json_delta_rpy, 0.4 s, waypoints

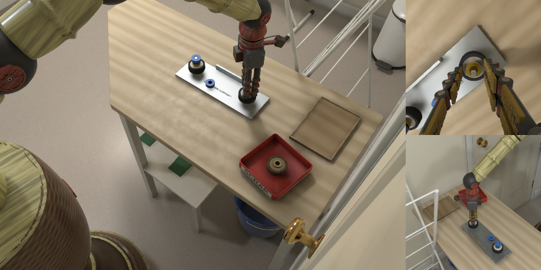R 789 -117 80, 1 0 -100, -53 -85 0, 38. Camera 185 -571 926, 37 42 -83, 71 -70 -3

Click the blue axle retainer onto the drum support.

{"arm": {"position": {"x": -17.8, "y": 59.0, "z": 29.6}, "rotation": {"roll": -3.2, "pitch": -5.8, "yaw": 0.2}, "grip": 0.33}}
